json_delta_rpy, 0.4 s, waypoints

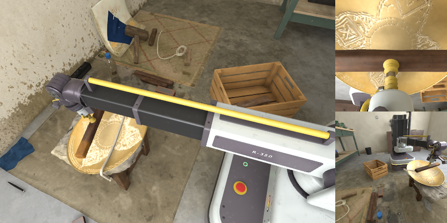R 807 63 369, -24 -4 -97, 47 -88 -8, 0. Camera 362 324 1023, 24 -52 -82, -92 -40 -2

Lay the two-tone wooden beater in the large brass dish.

{"arm": {"position": {"x": -12.8, "y": -3.0, "z": -51.5}, "rotation": {"roll": 0.1, "pitch": -0.1, "yaw": -0.2}}}
